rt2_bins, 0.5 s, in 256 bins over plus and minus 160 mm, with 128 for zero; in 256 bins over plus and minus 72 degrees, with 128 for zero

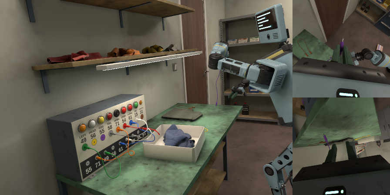R 570 -23 91, 6 85 -52, -100 7 0, 30. L 637 28 412, 58 -40 -71, -56 -83 0, 11. Base. Camera -785 1477 560, 89 -42 -20, -44 -89 -10

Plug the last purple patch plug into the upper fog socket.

0 131 141 119 128 128 127 186 128 127 119 128 128 128 255 128 128 128
